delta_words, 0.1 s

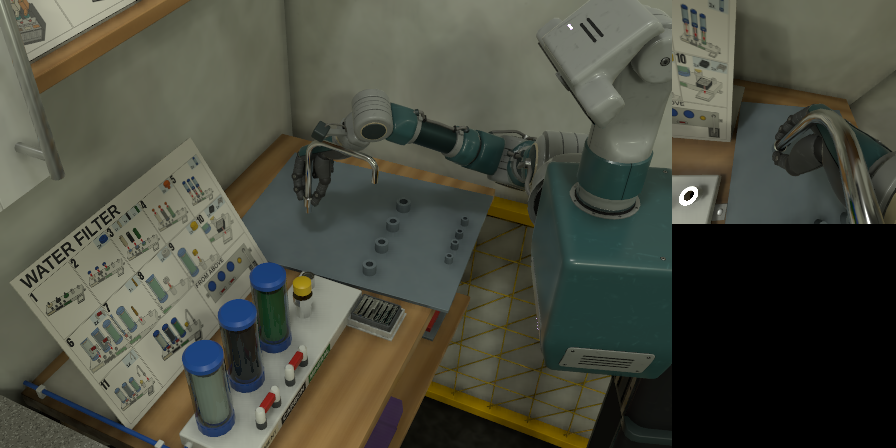R -65 836 1096, -18 95 -25, -68 6 73, 15, tips 15 30 124, 24 61 125, 6 60 125, -10 43 56, -22 42 51. Base. Camera 962, -1 64 77, 100 2 0

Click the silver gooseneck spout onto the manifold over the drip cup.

R up 1 near 38 ccw 1 tipright 1 close 15t502511497i499494498m500496498r500499500l500500500 B500500500
